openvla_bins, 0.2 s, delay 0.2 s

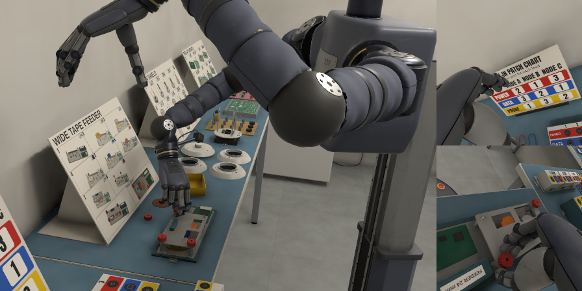R -110 171 1386, -8 93 35, 42 35 -84, 22, tips 15 27 125, 24 62 124, 5 65 125, -10 40 61, -22 40 56. L -181 -107 814, -7 93 35, 99 3 12, 96, tips 15 12 123, 21 -106 124, 4 -106 125, -13 -107 122, -28 -104 102. Base. Camera 699, 7 -93 -35

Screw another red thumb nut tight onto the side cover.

129 128 128 134 52 100 66 128 127 128 127 131 129 128 128 128 128 128 129 129 128 130 128 128 128 128 128 128 255 128 128 128 128 128 128 128 128 128 128 128 128 128 128 128 128 128 128
